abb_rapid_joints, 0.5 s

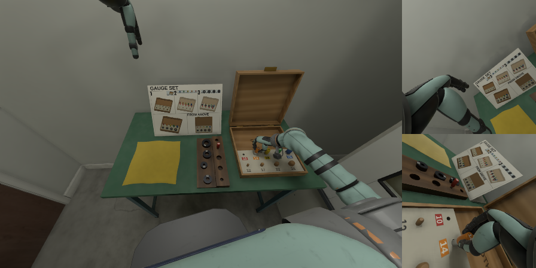R joints -7 52 -1 105 78 -65 3, 381 -401 78, 0 0 -100, 92 39 0, 11, tips 13 26 104, 18 48 105, 4 50 105. L joints 124 47 -82 87 124 -101 98, 486 41 544, 0 0 -100, -100 0 0, 81, tips 13 10 103, 18 -89 104, 3 -90 105. Torso joints 390. Base. Head -14 49. Camera 76 -21 658, 63 -16 -76, -25 -97 0
T_ROB_R: MoveAbsJ [-6.7,52.0,-0.6,105.4,78.1,-65.5,3.0], vmax, fine, tool0;
T_ROB_R: g_MoveTo 10.8;
T_ROB_R: Set_thumb [12.9,26.0,104.0];
T_ROB_R: Set_index [17.6,48.5,104.9];
T_ROB_R: Set_middle [3.8,50.3,105.3];
T_ROB_L: MoveAbsJ [123.7,47.5,-82.2,87.5,123.7,-100.7,98.3], vmax, fine, tool0;
T_ROB_L: g_MoveTo 80.6;
T_ROB_L: Set_thumb [12.7,10.3,103.3];
T_ROB_L: Set_index [17.8,-89.0,104.3];
T_ROB_L: Set_middle [3.4,-89.5,105.3];
Set_torso [390.0];
Set_base [0.0,0.0,0.0];
Set_head [-14.2,48.7];

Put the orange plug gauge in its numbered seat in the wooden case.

T_ROB_R: MoveAbsJ [-6.5,50.4,-1.6,103.2,76.7,-63.7,0.7], vmax, fine, tool0;
T_ROB_R: g_MoveTo 0.0;
T_ROB_R: Set_thumb [14.8,44.6,97.2];
T_ROB_R: Set_index [17.3,36.7,99.8];
T_ROB_R: Set_middle [4.2,42.2,101.8];
